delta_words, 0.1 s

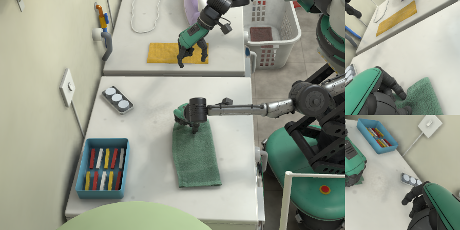R -1 1008 1147, 0 100 0, -95 0 -32, 41, tips 15 8 124, 15 85 125, 6 43 74, -10 40 66, -22 39 60. L -8 1147 973, 0 100 -1, 32 -1 -95, 4, tips 15 -34 124, 15 -62 125, 7 -44 74, -10 -40 66, -21 -39 60. Camera 1166, -5 74 67, 100 7 0

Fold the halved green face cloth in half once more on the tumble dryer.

R right 0 close 1t500500500i500500500m500500500r500500500l500500500 L right 1 down 2 near 3 tipaway 0 close 4t500496500i500505500m500501499r500500500l500500500
